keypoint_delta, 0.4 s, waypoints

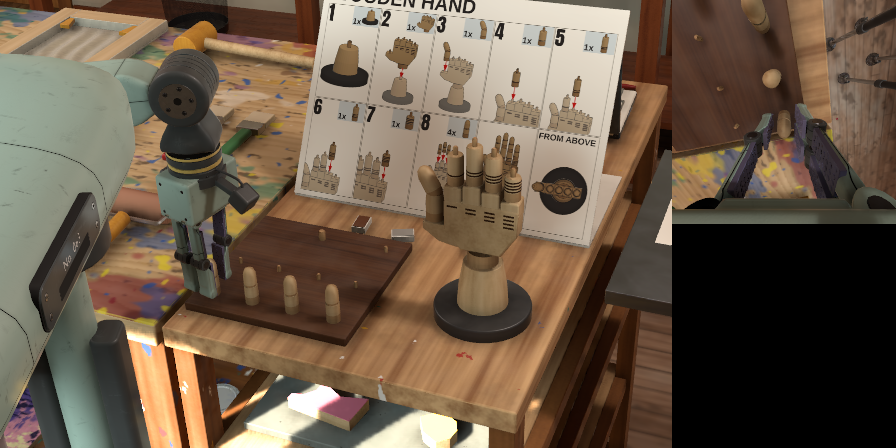R -197 756 1126, 0 100 0, -61 0 -80, 27. Base. Camera 799, -3 53 85, 100 6 0

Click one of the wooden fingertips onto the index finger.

R500500501483500478516500520 B500500500
